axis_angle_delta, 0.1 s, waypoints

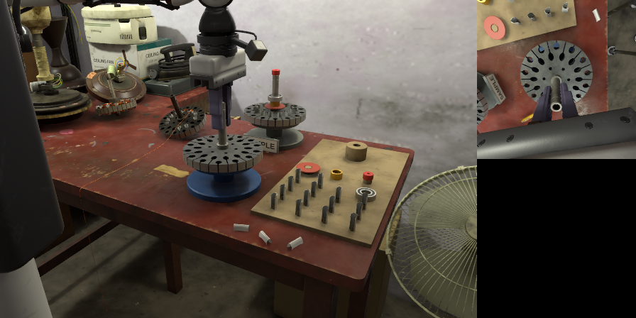R 642 -87 130, 0 -1 -100, -98 21 0, 15. Base. Camera 9 -319 354, 87 28 -41, 30 -95 -1

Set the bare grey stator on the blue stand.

position: -0.1 0.1 -0.7; rotation: 0.62 -0.78 0.05 0.3; gripper: 4.6
base: 0.0 -0.1 0.0
